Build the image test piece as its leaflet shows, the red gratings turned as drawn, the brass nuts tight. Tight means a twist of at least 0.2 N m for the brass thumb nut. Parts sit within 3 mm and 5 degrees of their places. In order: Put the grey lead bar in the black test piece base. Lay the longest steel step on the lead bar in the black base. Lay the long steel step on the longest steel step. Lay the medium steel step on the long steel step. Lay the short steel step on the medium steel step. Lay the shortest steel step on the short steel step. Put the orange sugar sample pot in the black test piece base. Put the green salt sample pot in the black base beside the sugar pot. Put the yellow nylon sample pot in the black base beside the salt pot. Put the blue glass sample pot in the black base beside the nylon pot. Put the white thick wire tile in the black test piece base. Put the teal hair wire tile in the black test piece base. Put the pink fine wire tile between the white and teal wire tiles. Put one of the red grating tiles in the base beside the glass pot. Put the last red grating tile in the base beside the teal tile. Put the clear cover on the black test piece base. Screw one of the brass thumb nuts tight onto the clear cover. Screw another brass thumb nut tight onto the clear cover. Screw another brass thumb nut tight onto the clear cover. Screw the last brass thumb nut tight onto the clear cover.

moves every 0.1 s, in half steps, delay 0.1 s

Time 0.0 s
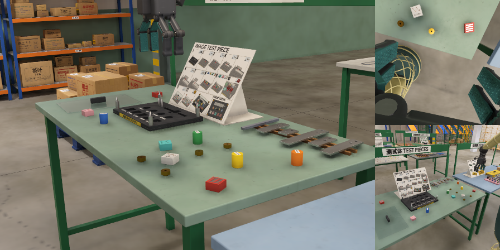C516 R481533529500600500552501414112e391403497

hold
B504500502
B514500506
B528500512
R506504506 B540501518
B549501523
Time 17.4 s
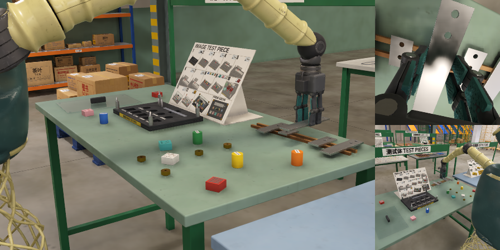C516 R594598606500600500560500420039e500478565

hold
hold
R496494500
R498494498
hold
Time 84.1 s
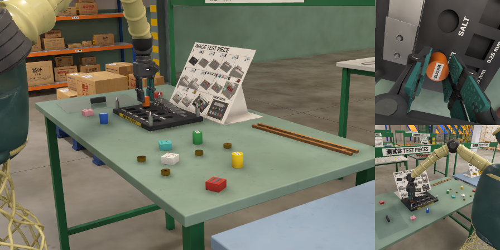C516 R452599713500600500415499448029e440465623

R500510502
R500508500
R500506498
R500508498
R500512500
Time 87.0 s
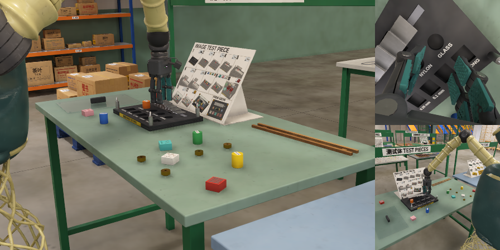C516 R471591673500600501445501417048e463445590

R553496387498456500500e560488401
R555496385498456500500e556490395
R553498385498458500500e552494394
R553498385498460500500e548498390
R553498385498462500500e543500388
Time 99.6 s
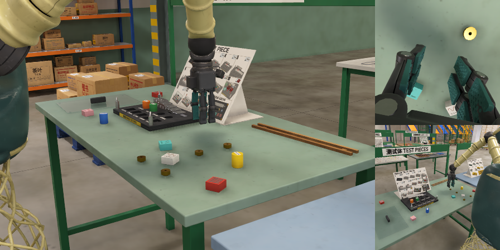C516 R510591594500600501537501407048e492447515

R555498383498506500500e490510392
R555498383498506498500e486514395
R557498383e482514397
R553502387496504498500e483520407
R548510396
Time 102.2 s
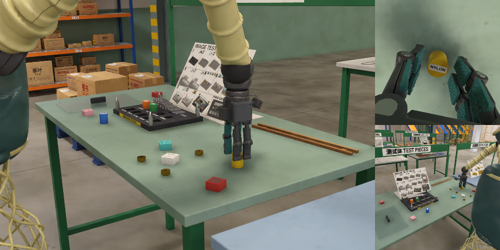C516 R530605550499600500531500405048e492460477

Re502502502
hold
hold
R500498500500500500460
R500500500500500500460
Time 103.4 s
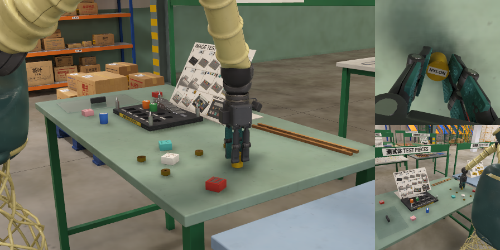C516 R530607550499600500531500405029e493461478

R500480500
R498460500e485484483
R498440500e476476476
R498446500e478478480
R498474502e489490493
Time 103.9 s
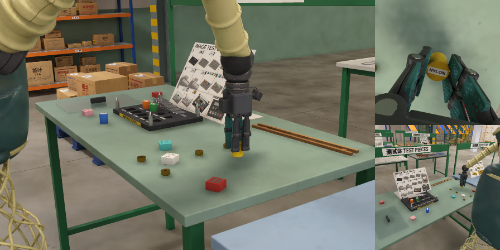C516 R530597550500600501531501405029e490457474

Re498498500
hold
hold
hold
hold
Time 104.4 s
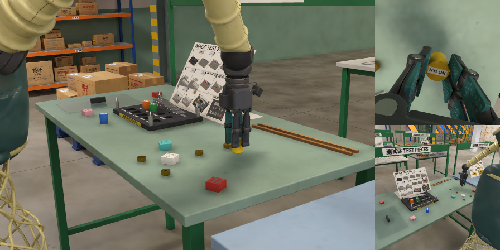C516 R530596550499600500531500405029e489456473

R498498500
hold
R498498500
hold
hold
R493486515
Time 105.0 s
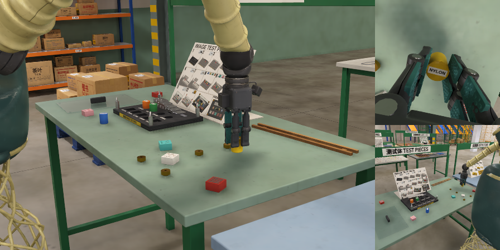C516 R529596550499600500531500405029e488456473

R485476533500498500500e497484518
R469478567500496498500e506480550
R454486598500496500500e514478581
R447492617500496500500e518478603
R445498621500494500500e518484607
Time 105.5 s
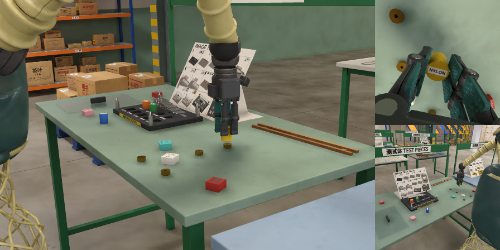C516 R522591567500600500533500406029e490451485

R443500623502494500500e515488611
R443500623502494502500e509492610
R445498623502494502500e504496608
R445498623502494500500e500498608
R443500623502492500500e498502608
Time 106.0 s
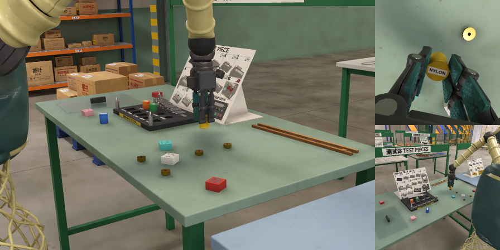C516 R507591600500600499539499408029e492447516

R443500623502492500500e494506607
R445500623502494502500e490508605
R447500622502494502500e486512603
R445498621502494500500e482514600
R445498621502494500500e480518598
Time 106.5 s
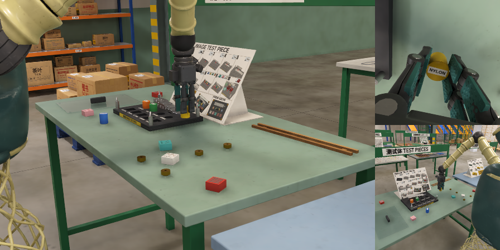C516 R492591634500600499545499411029e490449547

R445500623502492500500e478522598
R445500623502494500500e473524594
R445500621502494500500e471528593
R445502619502494500500e469530591
R449510616502496500500e467536591
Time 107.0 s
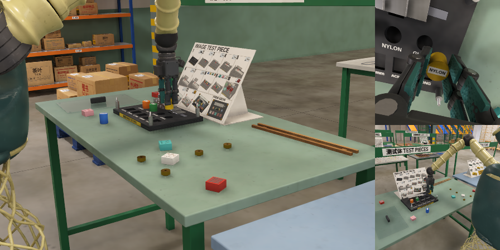C516 R477591667500600499550499414029e483455574

R454522604502498500500e469542585
R471532568502498500500e481540560
R488536527e492528531
R498522504e501514510
hold
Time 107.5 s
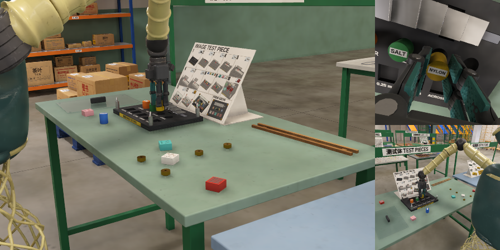C516 R468599686500600500552500415029e476465593

hold
hold
hold
hold
R502500498
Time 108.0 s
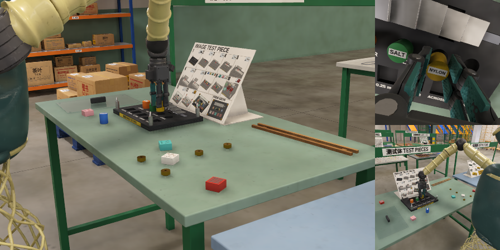C516 R469599686500600500552500415029e477466593

R504500498
R502500498
hold
hold
hold
R500506500
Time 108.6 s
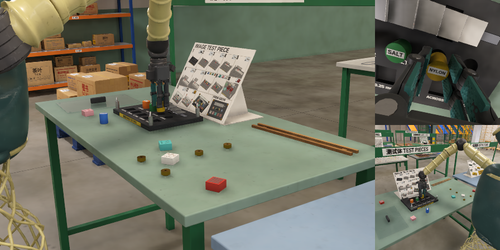C516 R469599686500600500552500414029e477466593

R498510500
R498512502
R500508502
R500506500
R500506500
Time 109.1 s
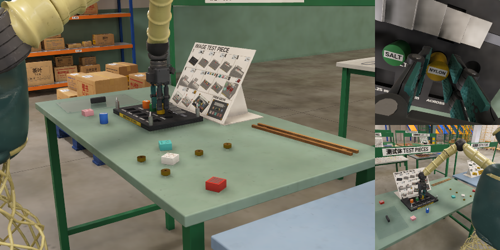C516 R469601686500600500552500414029e477467594

R500512500
R500514500
R500508500
hold
hold
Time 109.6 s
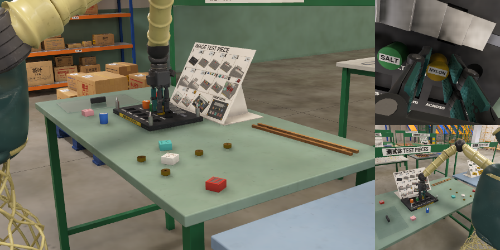C516 R469604686500600500552500414029e477468595

R498500500
hold
R498502500
R496500500
hold
hold
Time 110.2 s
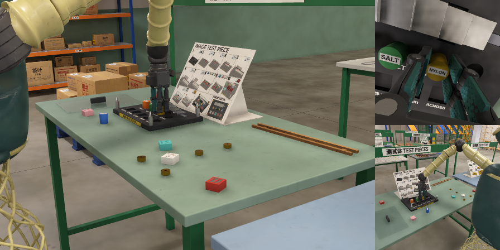C516 R469604686500600500552500414029e476468596

R498500500500500500515
R498500500500500500513
hold
hold
R500500500
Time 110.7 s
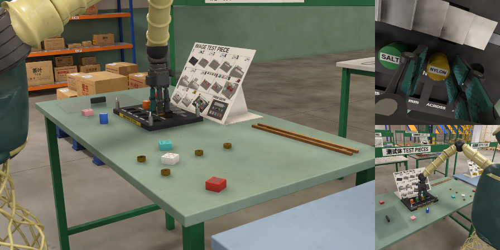C516 R469604686500600500552500414042e476468596

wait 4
R500498500
hold
hold
R500500500
hold
R500498500
R500484500
R496468498e501484486
R475450494500494500500e495470482
R449444490500482500506e487458483
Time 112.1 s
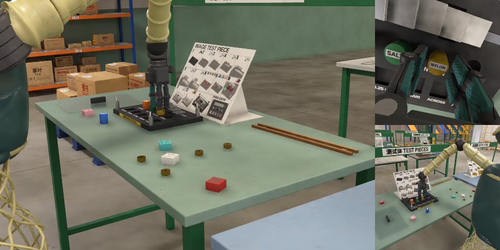C516 R468599686500600500552500415042e476466594

R419458486500466500500e483464493
R396478480498450500500e482476501
R388492479498440500500e483486507
R390496479500436502500e483492511
R388496479500436502500e483494515
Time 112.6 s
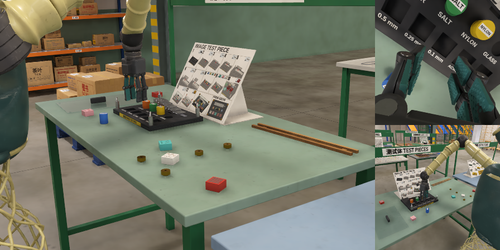C516 R443591681501600500583500444048e471458593

R388496479498440500500e481498520
R394504480498450500500
R406514483500462502500
R441522489500478502500
R478526496e495518518
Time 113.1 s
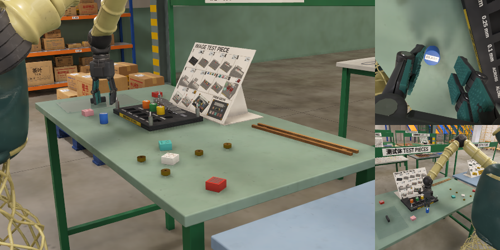C516 R415593676500600500599500488048e464456599

R498520500
hold
hold
hold
hold
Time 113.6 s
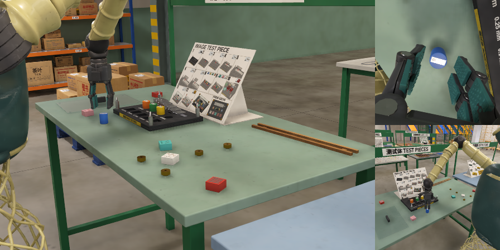C516 R414596676500600500599500489048e464458602

R502508500
R502520498
R500534498
R500544500
R500538500e501524516
